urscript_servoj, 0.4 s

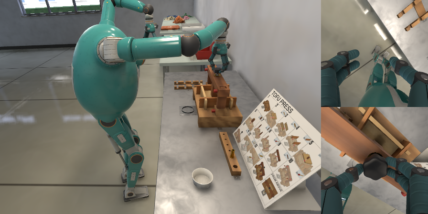R joints 92 46 -65 67 89 -97 106, 577 -190 1014, 0 0 -100, 41 -91 0, 38, tips 0 -28 145, 12 28 146, -12 28 146. L joints -4 126 20 125 -57 74 -20, 310 331 1070, 1 0 -100, 51 -86 0, 56, tips 0 37 146, 12 -36 147, -12 -36 146. Torso joints 482. Base. Camera 0 -1159 1418, 20 84 -51, 96 -26 -5
servoj([1.6003, 0.8005, -1.1266, 1.1618, 1.5519, -1.6994, 1.8463]) # right
rq_move(178) # right
set_thumb([0.000, -0.028, 0.145]) # right
set_index([0.012, 0.028, 0.146]) # right
set_middle([-0.012, 0.028, 0.146]) # right
servoj([-0.0653, 2.2072, 0.3575, 2.1785, -1.0010, 1.2991, -0.3455]) # left
rq_move(142) # left
set_thumb([0.000, 0.037, 0.146]) # left
set_index([0.012, -0.036, 0.147]) # left
set_middle([-0.012, -0.036, 0.146]) # left
set_torso([0.482])
set_base([0.000, 0.000, 0.0000])

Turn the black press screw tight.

servoj([1.5980, 0.7991, -1.1208, 1.1623, 1.5468, -1.7034, 1.9975]) # right
rq_move(208) # right
set_thumb([0.000, -0.005, 0.137]) # right
set_index([0.012, 0.009, 0.141]) # right
set_middle([-0.012, 0.009, 0.141]) # right
servoj([-0.0640, 2.2063, 0.3571, 2.1794, -1.0014, 1.2997, -0.3448]) # left
rq_move(141) # left
set_thumb([0.000, 0.038, 0.146]) # left
